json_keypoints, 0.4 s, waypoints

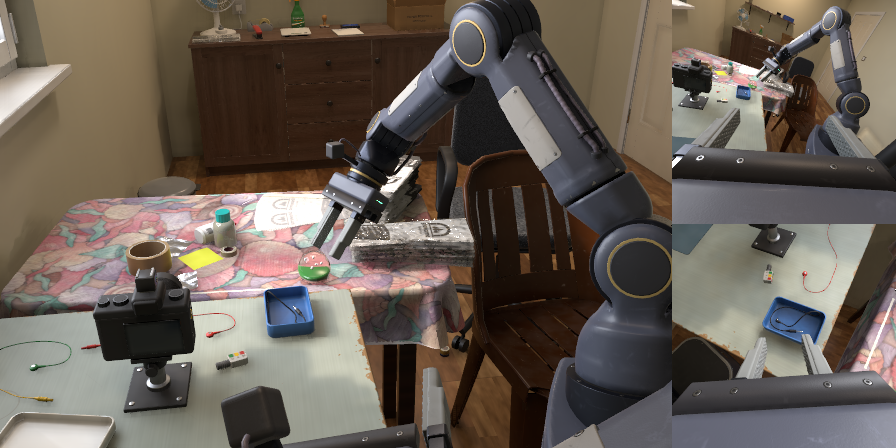R 483 -455 926, 47 45 -76, 69 -72 -1, 44. L 377 160 1124, -1 -99 -15, -96 -3 26, 110. Base. Camera 335 525 1445, 12 -89 -43, -99 -12 -3
{"right": {"points": [426.6, -509.0, 1017.6, 460.6, -431.8, 926.6, 504.7, -477.9, 926.2]}, "left": {"points": [378.8, 278.6, 1142.4, 314.7, 158.1, 1141.4, 440.1, 161.8, 1107.3]}, "base": [0.0, 0.0, 0.000]}

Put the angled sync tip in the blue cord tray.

{"done": true}
